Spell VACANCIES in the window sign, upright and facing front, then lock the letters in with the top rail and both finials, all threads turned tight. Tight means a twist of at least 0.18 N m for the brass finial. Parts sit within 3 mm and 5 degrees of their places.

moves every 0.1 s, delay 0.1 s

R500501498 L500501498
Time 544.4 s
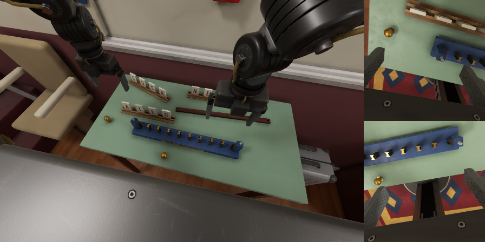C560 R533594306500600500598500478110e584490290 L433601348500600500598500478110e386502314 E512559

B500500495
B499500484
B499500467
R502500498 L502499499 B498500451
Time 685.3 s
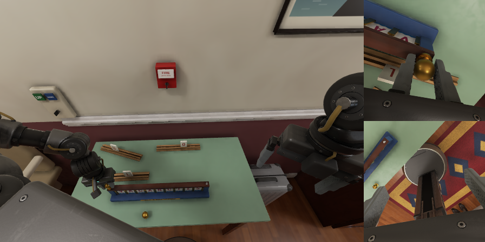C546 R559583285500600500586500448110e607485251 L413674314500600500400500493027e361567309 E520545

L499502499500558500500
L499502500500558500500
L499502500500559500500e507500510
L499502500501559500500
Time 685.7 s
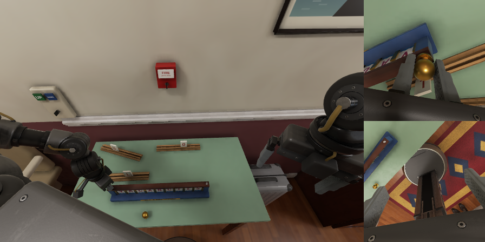C546 R559583285500600500586500448110e607485251 L413674314500600500425500566027e361568308 E520545

L499502500501559500500
L500502500500559500500
L500502500500559500500
L500502500500559500500e508500511
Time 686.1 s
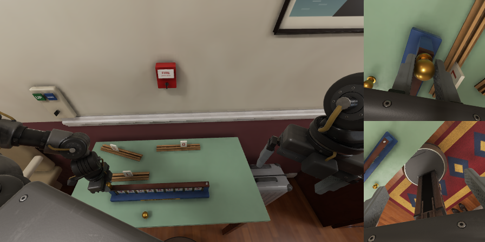C546 R559583285500600500586500448110e607485251 L413674314500600500496500600027e361567309 E520545

L500502499500558500500
L500502499500555500500
L500502499500536500500
hold
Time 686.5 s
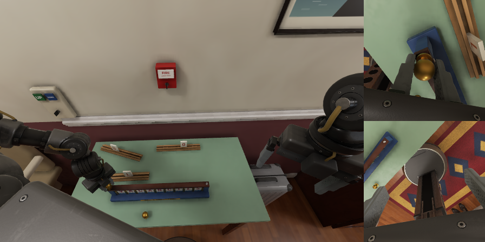C546 R559583285500600500586500448110e607486251 L413674314500600500566500575027e361567309 E520545

hold
hold
L500502499500502500510
L500502499500500500500
L500502499500480500500
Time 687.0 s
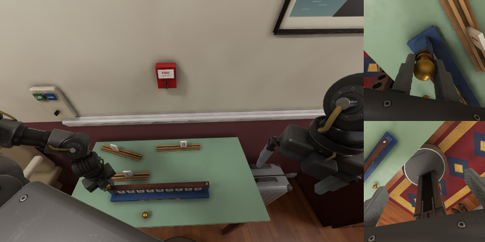C546 R559583285500600500586500448110e607486251 L413674314500600500571500570027e362567309 E520545

L500502499500457500500
L499501499500443499500
L499501498500440500500e505500508
L499501498500440500500
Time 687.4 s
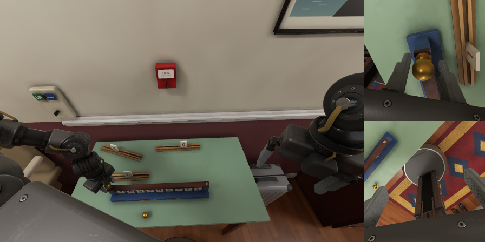C546 R559583285500600500586500448110e607485251 L413675314500600500532500595037e361568309 E520545

L501501499501440500500
L500501499501440500500
L500501499500440500500
L499501498500440500500e506500509
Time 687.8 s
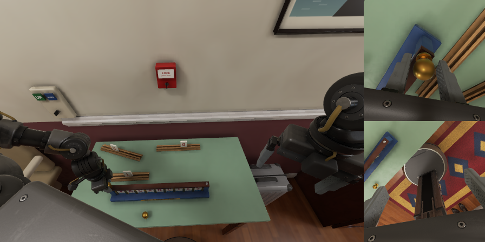C546 R559583285500600500586500448110e607485251 L413675314500600500453500588037e361568309 E520545

L499501499500440500500
L499501499500440500500
L500502499500440500500
L499502498500440500500
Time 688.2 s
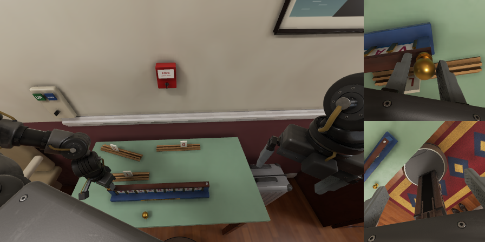C546 R559583285500600500586500448110e607485251 L413675314500600500403500526037e361568309 E520545

L500501499500440500500
L499501498500441500500e506501508
L500501499500441500500
L500501499500440500500
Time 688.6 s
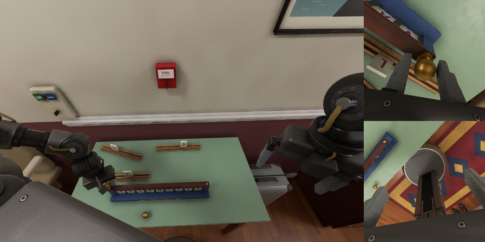C546 R559583285500600500586500448110e607485251 L413675314500600500415500447037e361568308 E520545

L500501499500440500500
L499501498500440500500
L499501499500441500500e506500509
L499501498500440500500
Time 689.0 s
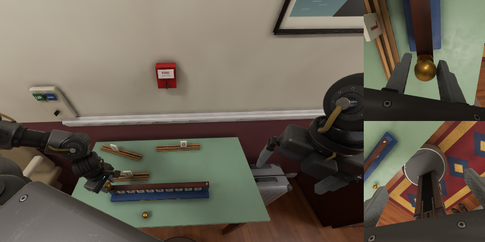C546 R559583285500600500586500448110e607486251 L413675314500600500481500402037e361568308 E520545

L500501499500439500500
L500501499500440500500
L500501499500440500500
L499501498500440500500
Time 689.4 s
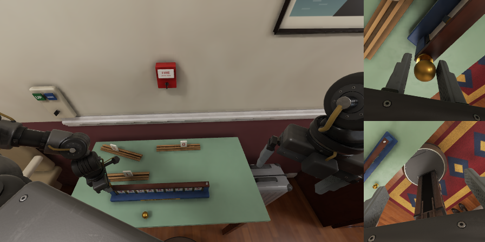C546 R559583285500600500586500448110e607485251 L413674314500600500558500419037e361568308 E520545

L499501498500444500463
L499501498500465500500
L500501499500491500500
L499501499500522500500e507499510
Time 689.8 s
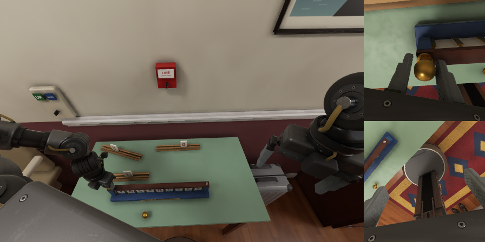C546 R559583285500600500586500448110e607485251 L413674314500600500597500476028e361569308 E520545

L500501499500545500500
L500501499500557500500
L499501499500560500500
L499501499500559500500
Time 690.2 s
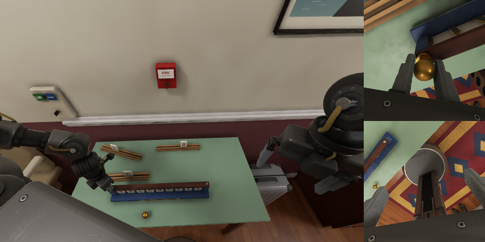C546 R559583285500600500586500448110e607486251 L413675314500600500575500434027e361568308 E520545

L499501499500558500500
L499501499500559500500e508500510
L499501499500560500500
L499501500500560500500
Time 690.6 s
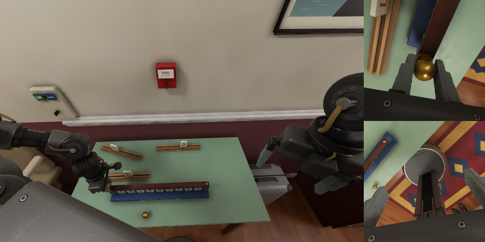C546 R559583285500600500586500448110e607486251 L413675314500600500505500400027e361568308 E520545

L499501500500559500500
L499502500500559500500
L499502500500560500500
L499502500500560500500e507501509
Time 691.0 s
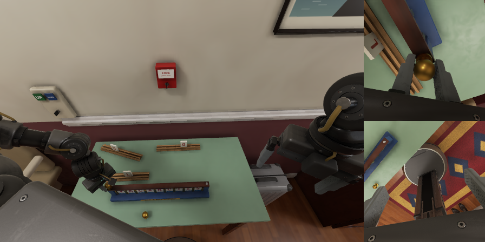C546 R559583285500600500586500448110e607485251 L413675314500600500431500427027e361568309 E520545

L499502500500560500500
L499502500500559500500
L499502500500558500500
L499502500500559500500e507500510
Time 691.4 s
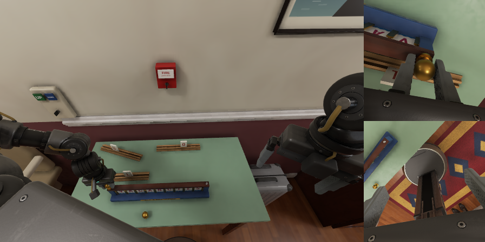C546 R559583285500600500586500448110e607486251 L413675314500600500400500500027e361568309 E520545

L500502500500559500500
L500502500500560500500
L500502500500559500500
L500502500500559500500
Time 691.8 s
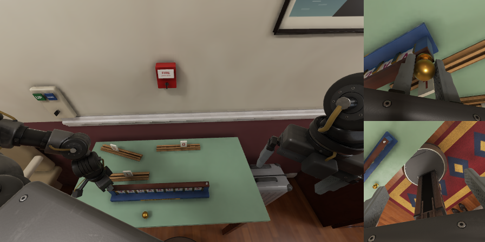C546 R559583285500600500586500448110e607485251 L413675314500600500431500572027e361568309 E520545

L500502500500560500500
L500502500500559500500e505500509
L500502499500559500500
L500502499500559500500
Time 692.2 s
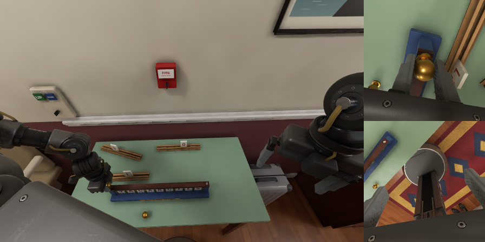C546 R559583285500600500586500448110e607485251 L413675314500600500504500600027e362568309 E520545

L500502499500556500500
L500502499500536500500e507500510
L500502499500516500500
hold
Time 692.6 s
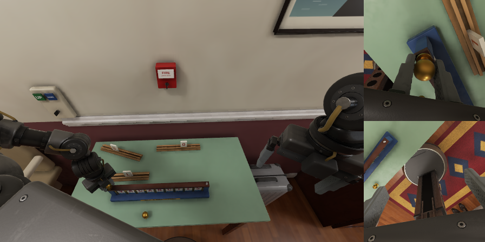C546 R559583285500600500586500448110e607485251 L413675314500600500568500573027e362568309 E520545

hold
L500502499500502500510
L500502499500499500500
L500502499500480500500
